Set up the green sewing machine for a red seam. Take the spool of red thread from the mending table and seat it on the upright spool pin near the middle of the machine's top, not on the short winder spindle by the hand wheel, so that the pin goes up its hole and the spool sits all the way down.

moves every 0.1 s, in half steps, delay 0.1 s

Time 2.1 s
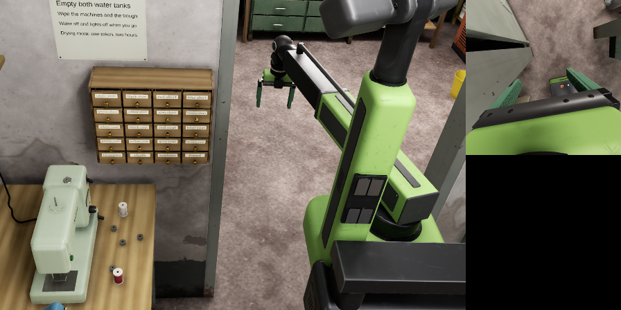C540 R562783665500600500600500504110e570716641

hold
R496500493
R492500484503498501500
R482500464504494501500
R472500442507490502500
R457498417509484503500
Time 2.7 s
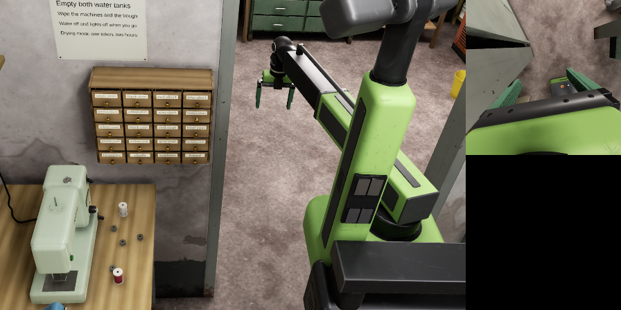C540 R561783663500600501600500504110e569716639

R446498396510480505494
R439498381512478504500
R434498373513476506495
R429496372513474506500
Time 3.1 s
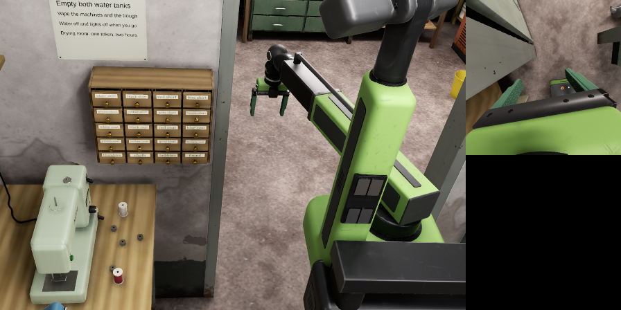C540 R553783648498600507599501514104e565716621

R427496371513472506495
R423494372513472506500
R419494373513472508495
R414494377513470508500
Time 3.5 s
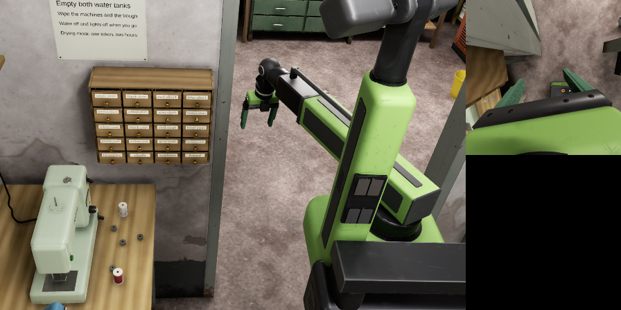C540 R543782631494599513596503526095e559716597

R411494380511468509494
R405492382511466509500
R402492385512466511495
R398490387512466511500
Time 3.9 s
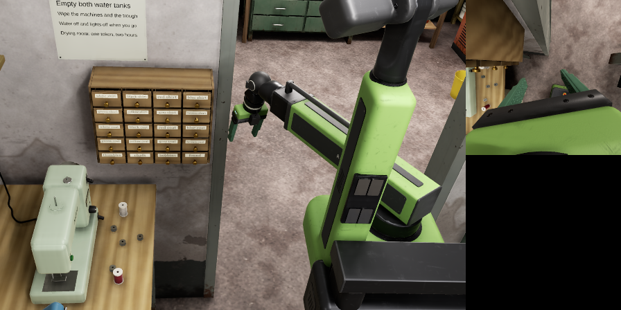C540 R528781609487597519590504544084e552716577

R394488392512466511495
R390488394512466511500
R387486397512466511495
R385486397511466513500
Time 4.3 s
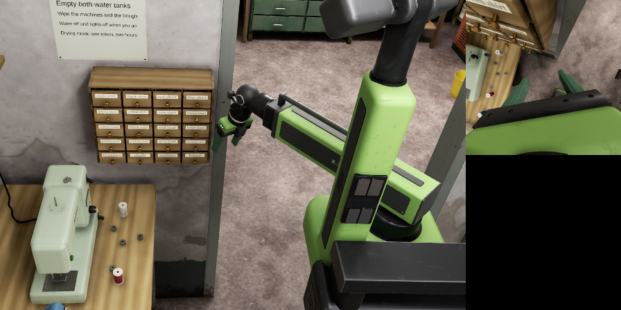C540 R512780592478595523580504560074e545716559

R385484397511466513496
R385482397511466515500
R385482397511468515497
R387478397512468517500
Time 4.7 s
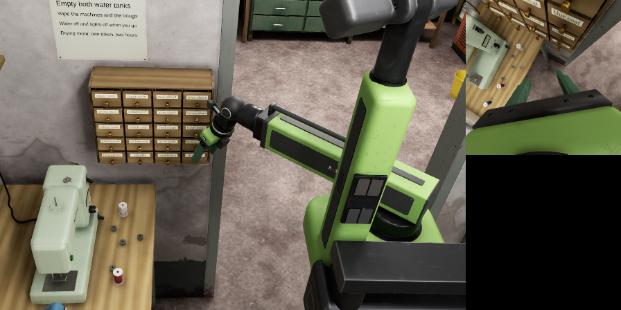C540 R494777575468592524567504574065e536716545

R386478395512468517500
R388476394512468517500
R388474394510468518500
R390472394511470520500
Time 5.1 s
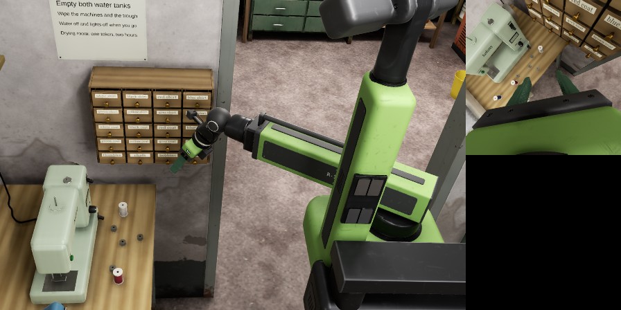C540 R478775561458587524555504583062e528716532

R390470394511470520500
R389468392509472520500
R389468392509472520500
R391468391509472520500
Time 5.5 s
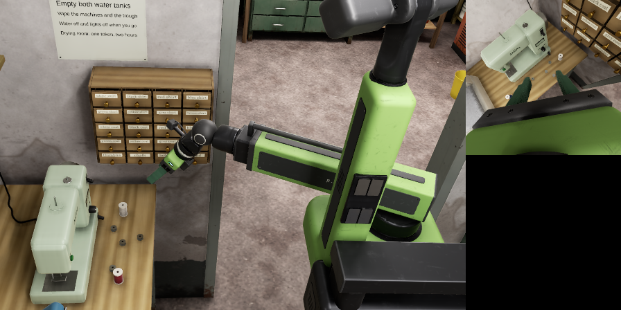C540 R461771544446581521540503591062e520716520

R392466393509474520500
R401468400508476518500
R411470412506478517500
R429474429504482513500
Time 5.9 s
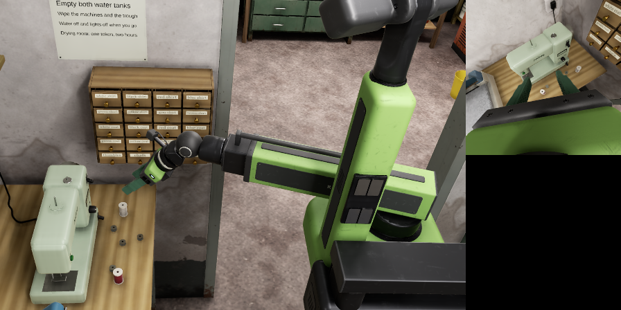C540 R442765525434573516525501597062e511716509

R447480448504488511500
R465486465503492508500
hold
hold
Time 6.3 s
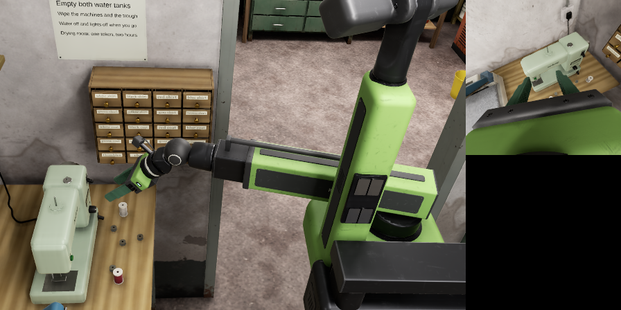C540 R433762516429569513518500598062e505716503

hold
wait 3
R500502500
R500506500e500506500
R500514500e500514500
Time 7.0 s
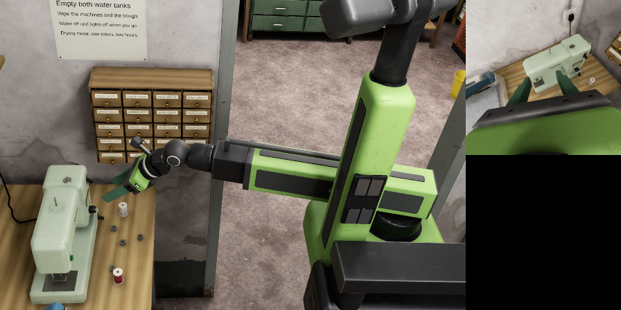C540 R431762514428568512516500599062e505716502

R500524500e503526501
R500534500e503536501
R500544500e501546502
R500554500e500552500
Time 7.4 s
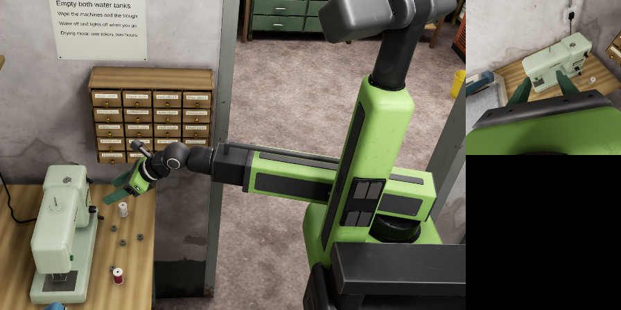C540 R431764514428568512516500599062e505719502

R500562500e498558501
R501570502e494560502
R501574502e492562503
R501574502e494562502
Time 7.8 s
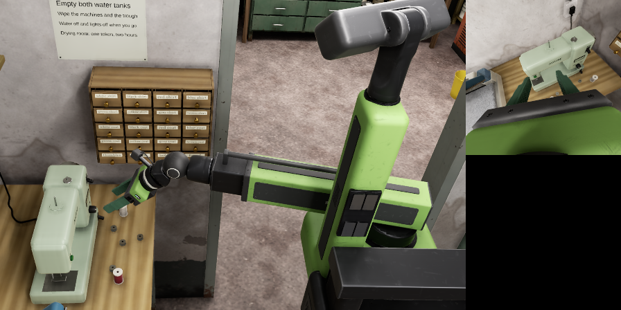C540 R431774514428568512516500599062e504728502

R500572500e496562501
R500568500e498562501
R500566500e500562500
R500568500e498562501
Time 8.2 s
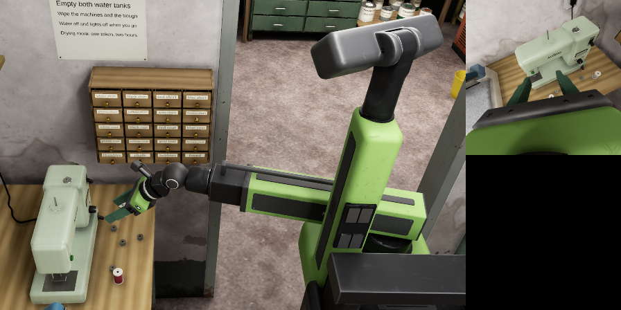C540 R431784514429569512516500599062e504738502

R500568500e498562501
R500570500e498562501
R500570500e498562501
R500570500e498562501
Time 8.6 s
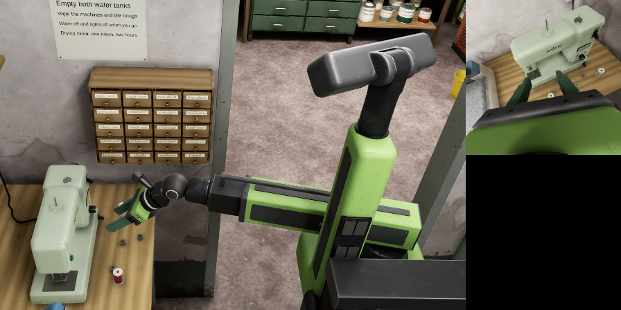C540 R431793514429569512516500599062e504748502

R500566500e500562500
R500566500e501562502
R500566500e501562502
R501568502e499562503
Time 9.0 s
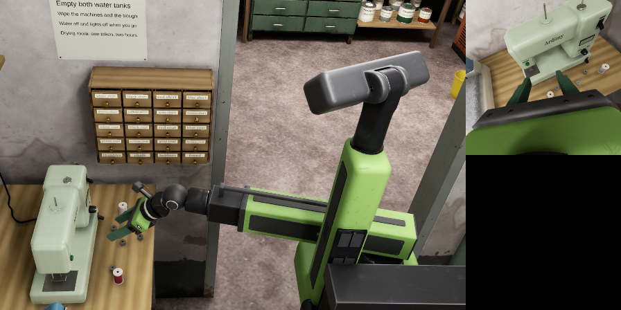C540 R431804514429569512516500599062e504758502

R501568502e498562501
R501568502e498562501
R500568500e498562501
R500568500e498562501
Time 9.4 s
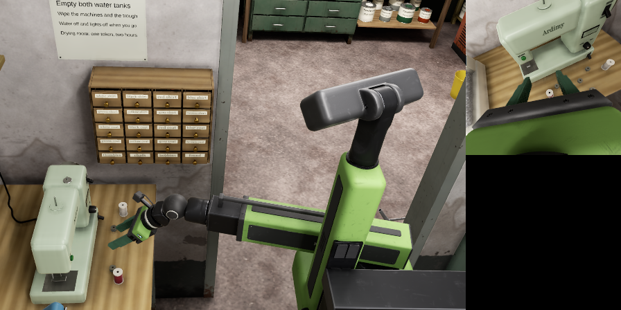C540 R431814514429569512516500599062e504768502

R500566500e500562500
R500568500e498562501
R500566500e500562500
R500566500e500562500
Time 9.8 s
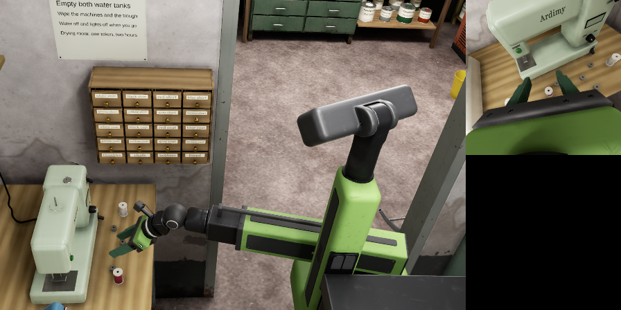C540 R431823514429569512516500599062e504778502

R500568500e498562501
R500568500e498562501
R500570500e498562501
R500568500e498562501
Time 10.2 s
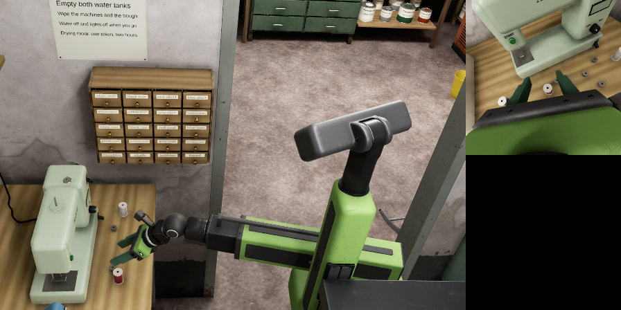C540 R431834514429569512516500599062e504788502

R500568500e500562500
R500564500e503562501
R500558500e504562501
R501550502e506556500
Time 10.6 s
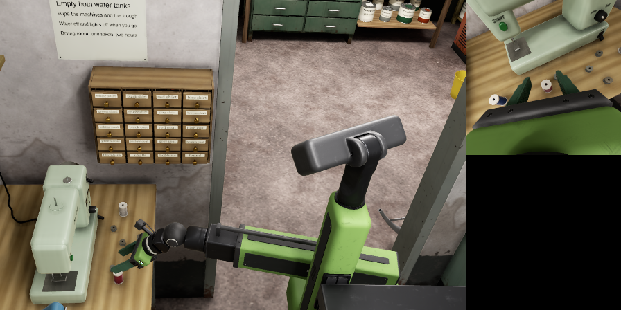C540 R431844514429569512516500599062e504798502

R501538502e506544500
R501526502e503530501
R500516500e502518499
hold
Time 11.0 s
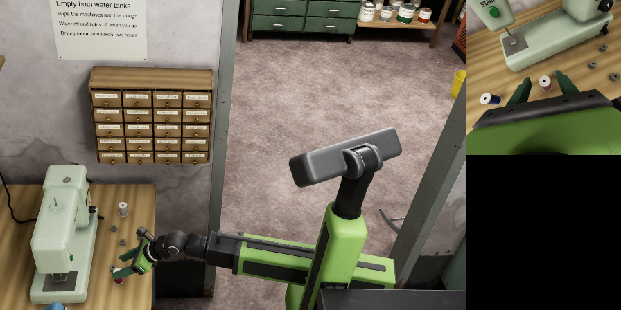C540 R431851514428568512516500599062e505806502

hold
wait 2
R500502500499500498500
R498506501499500496500
R494518502497500491500
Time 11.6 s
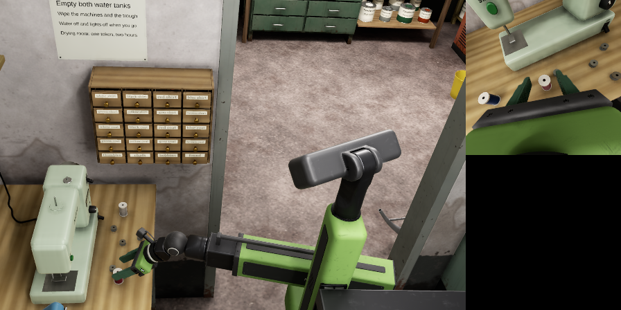C540 R431852514428568512516500599062e504807502

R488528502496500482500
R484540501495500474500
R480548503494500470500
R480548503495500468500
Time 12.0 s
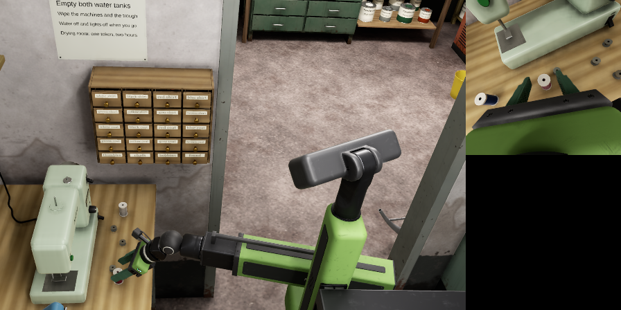C540 R430856514433574511516500599062e499807503

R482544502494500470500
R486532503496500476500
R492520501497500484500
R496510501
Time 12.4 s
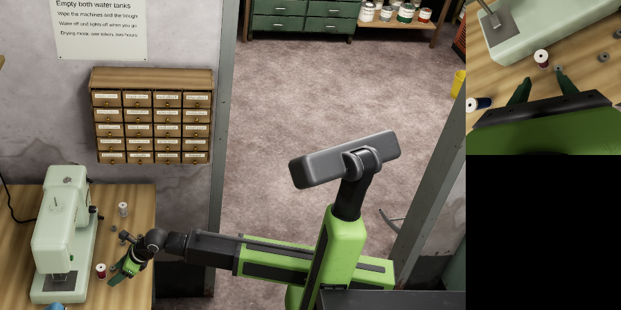C540 R427863515446584509516500599062e488807505

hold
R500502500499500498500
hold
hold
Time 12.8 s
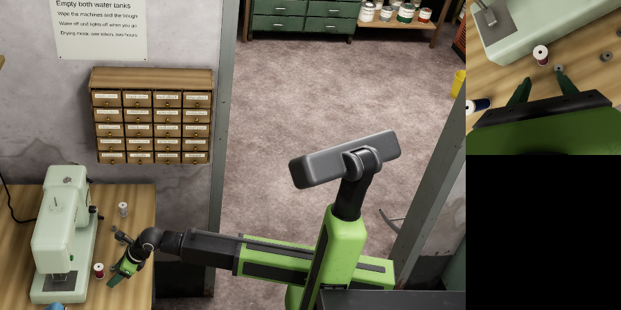C540 R426864515449586508516500599062e485807505

R496498501501498502500
R489496504
R475490506503494508500
R460486512504490511500
R446486514503484509500
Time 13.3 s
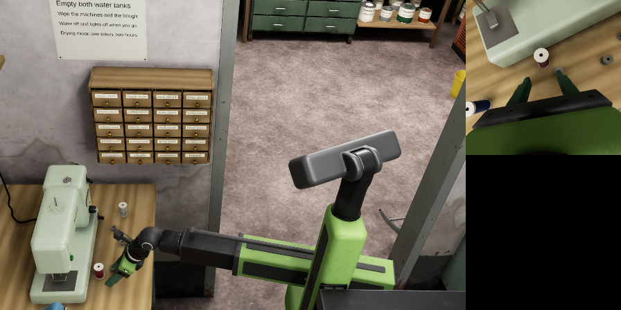C540 R424863515447585508515500599062e485807506

R436492517502482506500
R436502515499480498500
R444510515499482492500
R459512510499486490500
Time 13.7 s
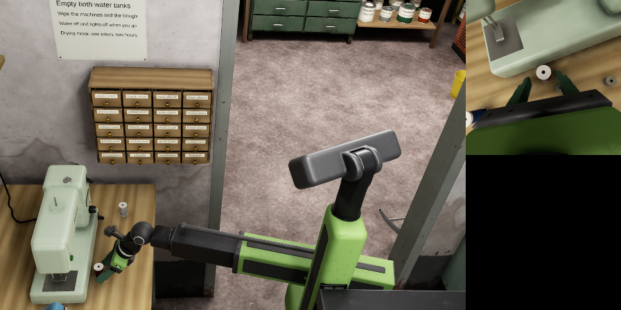C540 R415863518445583503505499600062e478807510

R473510507499490492500
hold
R494504502
hold
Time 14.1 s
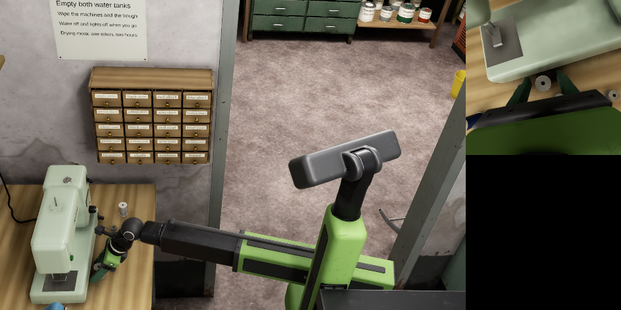C540 R410864519448586500499500600062e470807514

R500500500
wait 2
R500498500500500500460
R500498500500500500460
R500498500499500498460
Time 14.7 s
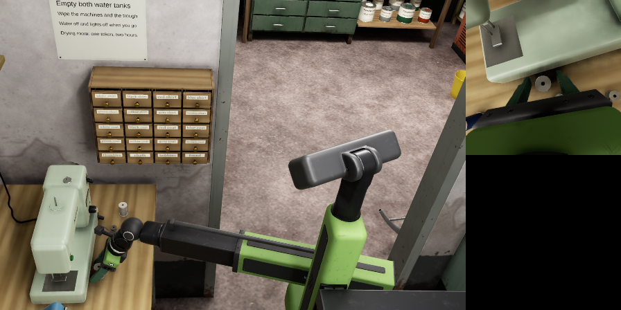C540 R410864519449586500499500600062e469807514

R500498500499500498460
R500498500500500500467
hold
hold
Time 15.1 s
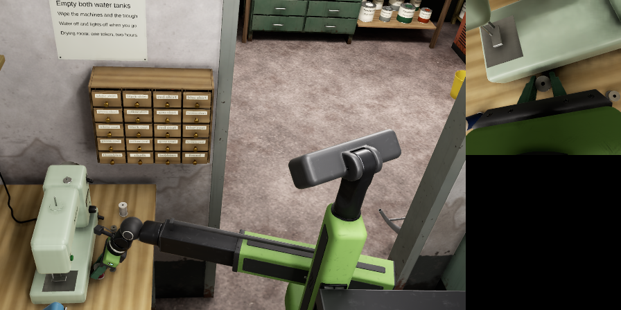C540 R410864519449586500499500600031e469806514

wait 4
R500494500
R500486500e501486502
R500474500e500474500
R501464502e500464500
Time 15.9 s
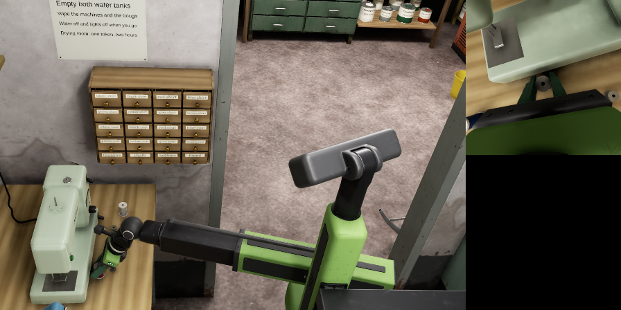C540 R410863519449586500499500600031e469806514

R501452502e501454502
R501442502e503446501
R500434500e504440501
R500426500e508438499
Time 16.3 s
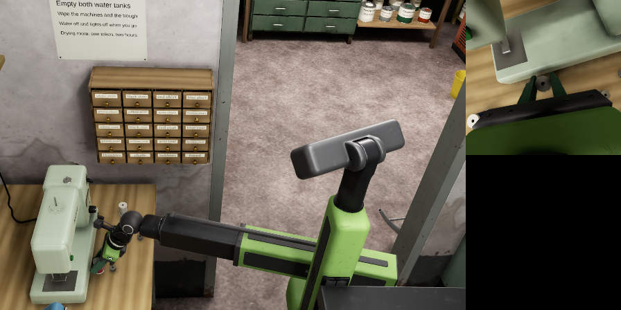C540 R410857519449586500499500600031e469799514

R500426500e508438499
R500426500e506438500
R500430500e503438501
R500428500e503438501
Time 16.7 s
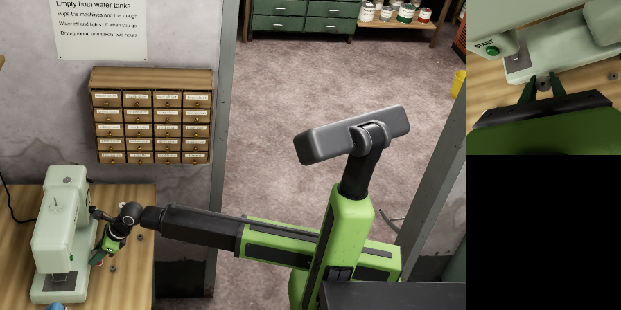C540 R410846519447585500499500600031e470789514

R500430500e500438500
R500430500e500438500
R500430500e500438500
R500430500e500438500
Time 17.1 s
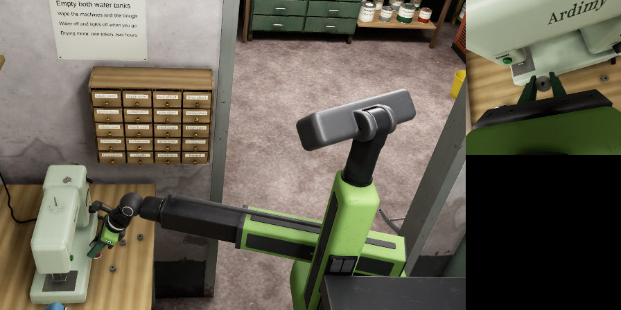C540 R410835519447585500499500600031e470779514

R500430500e503438501
R500430500e503438501
R500430500e503438501
R501428502e503438501
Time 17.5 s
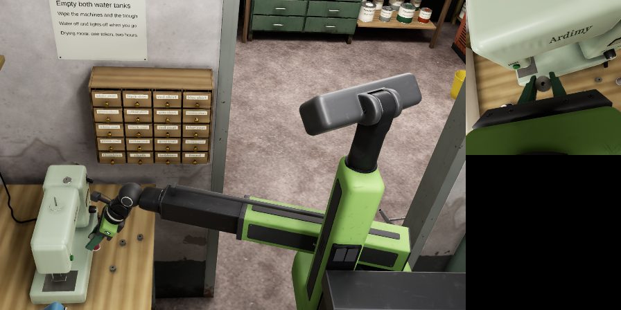C540 R410825519447585500499500600031e470769514

R501428502e503438501
R501430502e503438501
R500430500e500438500
R500432500e500438500
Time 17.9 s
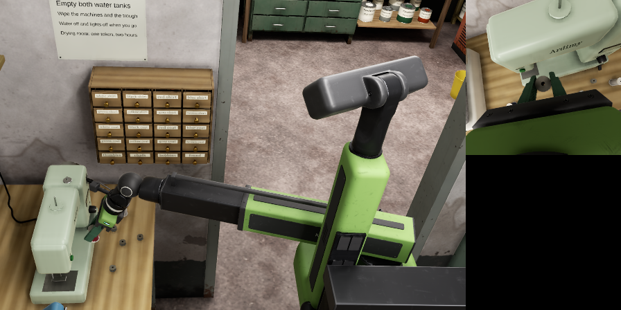C540 R410815519447585500499500600031e470759514

R500430500e502438499
R500428500e502438499
R500428500e502438499
R500430500e500438500
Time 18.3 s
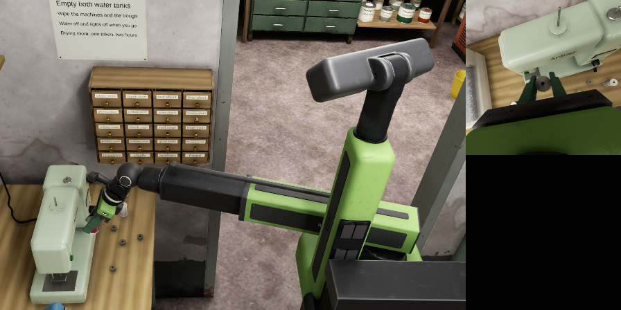C540 R410805519447585500499500600031e470749514

R500430500e500438500
R500430500e500438500
R500432500e500438500
R500434500e498438501
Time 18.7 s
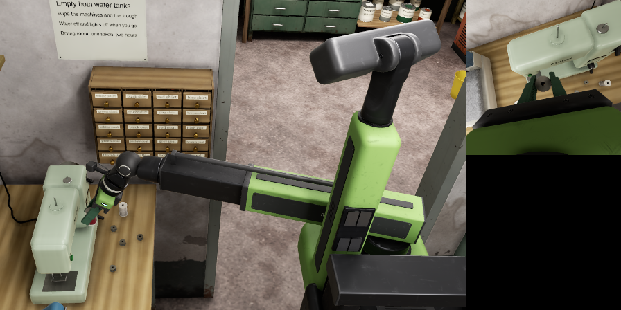C540 R410795519447585500499500600031e470739514

R500438500e494438502
R500446500e492442501
R501456502e494454500
R501470502e496468501
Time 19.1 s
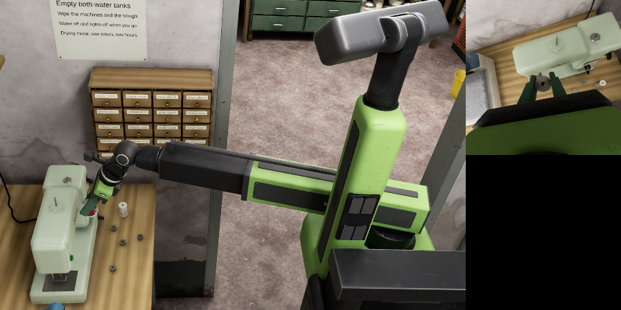C540 R410786519448586500499500600031e470730514

Re498482501
R500492500
hold
hold
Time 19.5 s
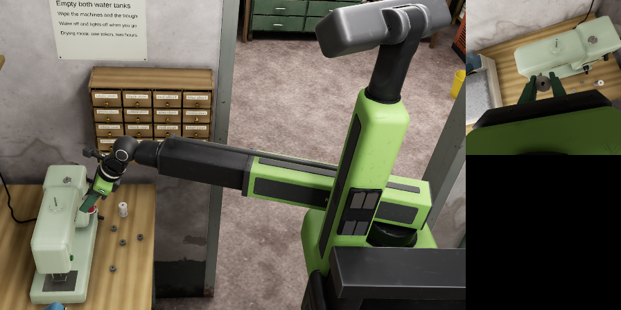C540 R410783519449586500499500600031e469726514

R493498504500502500500
R484500510499504498500
R466500518499508498500
R450500526499510498500
R429500534500514500500
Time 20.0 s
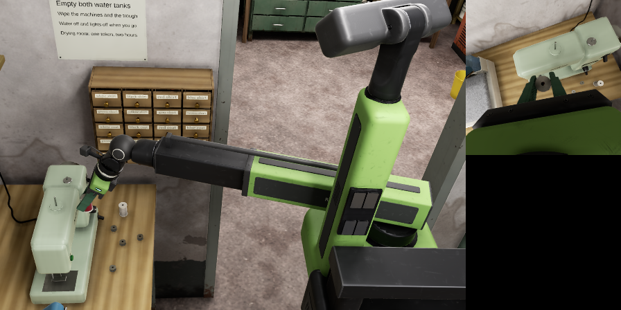C540 R408783520449586501501500600031e467725514

R413500542500518500500
R402500548501520502500
R399498551501520502500
R408498546501518502500
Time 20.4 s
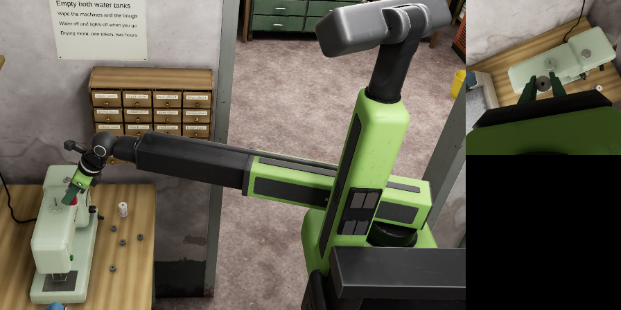C540 R394783527450586506511500599031e454725517

R420498540501516502500
R440498529501512502500
R458498520501508502500
hold
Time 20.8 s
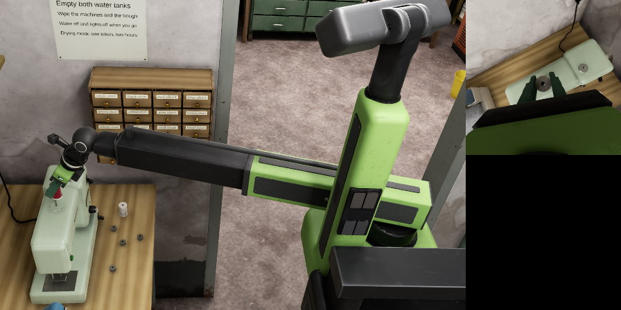C540 R382783532450586510519500598031e441725521

hold
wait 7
R499500503
hold
R497500505
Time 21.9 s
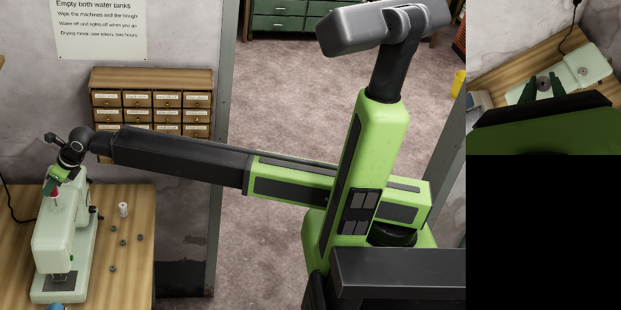C540 R380783533450586511520500598031e438725521

R499500504500502500500
hold
hold
R500500500
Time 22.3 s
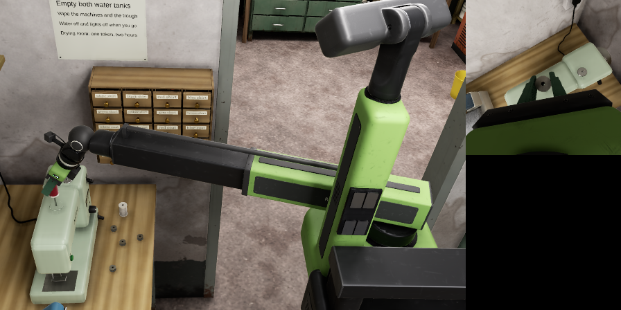C540 R379783534450586511521500598031e438725522

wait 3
R500502500
R500504500
R500506500
R500508500
